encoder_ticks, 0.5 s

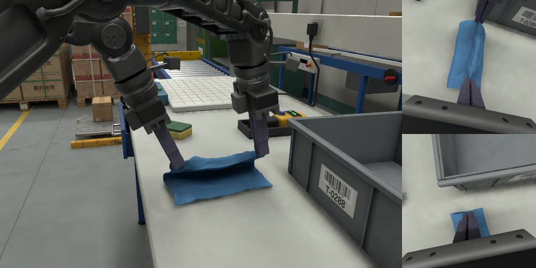R joints 3 44 -26 58 -6 61 37, 655 -450 78, 18 -14 -97, -82 -57 -7, 2. L joints -46 63 -2 59 -10 48 -7, 543 -299 78, 23 -34 -91, -83 -56 0, 2. Torso joints 520. Camera -27 -534 359, 89 29 -35, 31 -95 0
2081,2550,1753,2706,1985,2743,2467,2,1528,2769,2027,2724,1934,2595,1970,2,520

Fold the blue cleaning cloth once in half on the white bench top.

2097,2557,1754,2744,1967,2718,2416,0,1472,2786,1990,2770,1926,2540,2074,0,520
